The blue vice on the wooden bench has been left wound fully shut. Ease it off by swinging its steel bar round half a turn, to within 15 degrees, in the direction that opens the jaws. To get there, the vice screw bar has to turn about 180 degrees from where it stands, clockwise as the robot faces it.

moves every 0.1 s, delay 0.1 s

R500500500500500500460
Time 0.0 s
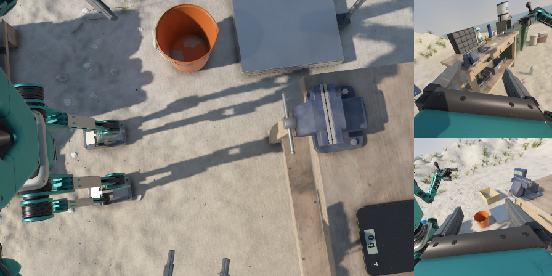C583 R500680212514519597599503485094e428708160 L462683343574507433436540434094e366725367

R504504509497501498460
R509510523493502495460
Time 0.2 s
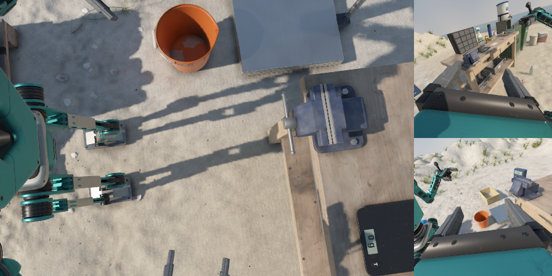C583 R500681214515520597599502484092e429708160 L462683342574507433436540434094e366725367

R513514536490503492460
R516517542487503490460
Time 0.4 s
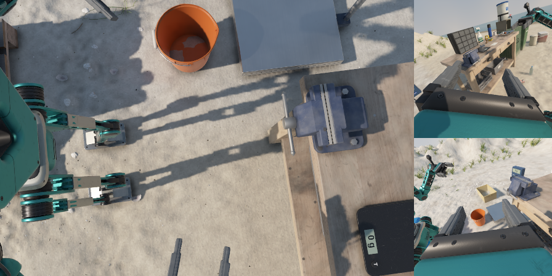C583 R503684222518527595598495482073e431708162 L462683343574507433436540434094e366725367

R517518543486504490461
R518518544486504490500
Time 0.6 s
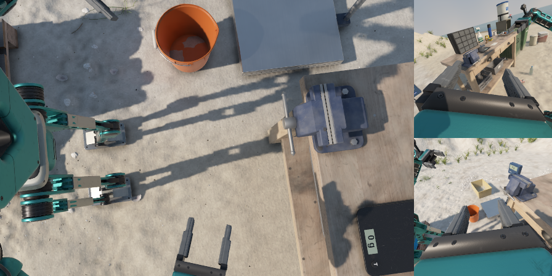C583 R507688231523535591597485481055e434708164 L462683343574507433436540434094e366725367

R518519544486504490500
R519519543486504489500e520503521
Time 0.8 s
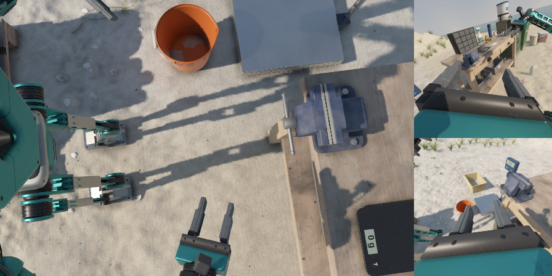C583 R511692241529543586595476480037e439708167 L462683343574507433436540434094e366725367

R520519542486504489500e521503525
R520519543486505490500e522502527
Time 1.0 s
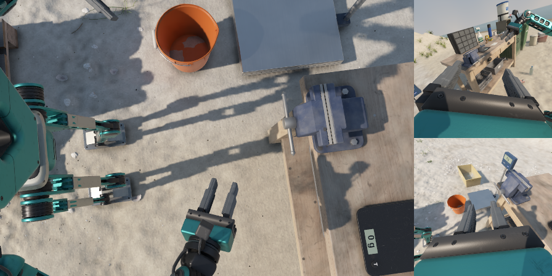C583 R515696251535549580592466481034e444709173 L462683343574507433436540434094e366725367

R520519543486505490500
R521519542487504489500
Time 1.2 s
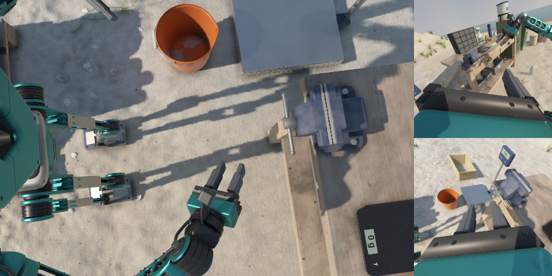C583 R520701260541554573588457482034e449709179 L462683343574507433436540434094e366725367

R522519541486504489500
R522520540486504490500
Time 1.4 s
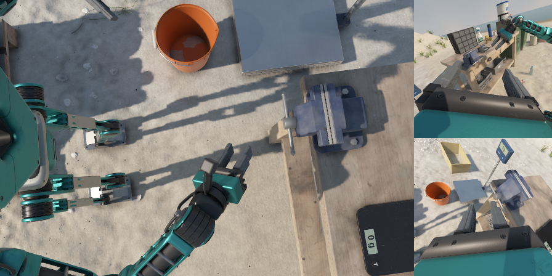C583 R525705270548558566584448485034e453709187 L462683342574507433436540434094e366725367

R523520540486504490500
R524521539486505490500
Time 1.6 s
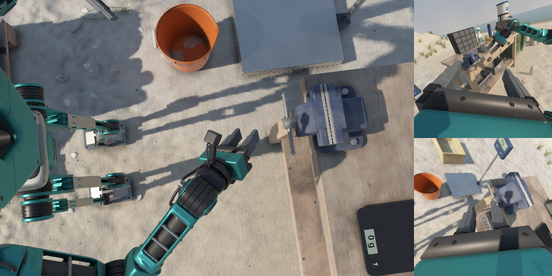C583 R530709278554560559579440489034e457708195 L462683343574507433436540434094e366725367

R525521538486505490500
R527522536486504490500
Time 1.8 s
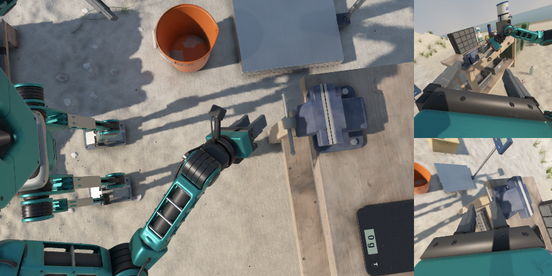C583 R535714287561562550574433493034e460706205 L462683343574507433436540434094e366725367

R529523533486504489500
R531525530486504489500e510482542
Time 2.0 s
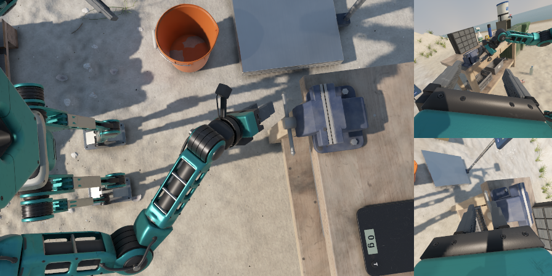C583 R541719295567561542568427498034e462704215 L462683343574507433436540434094e366725367

R530524523488504491500e511475535
R528521512490503493500e509475528
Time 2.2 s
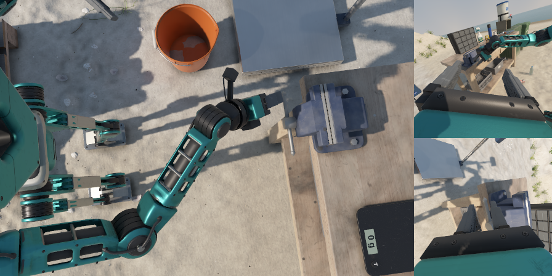C583 R548724300572560534563422504034e465698223 L462683343574507433436540434094e366725367

R522516506493502495500e505481522
R515511504e502488517
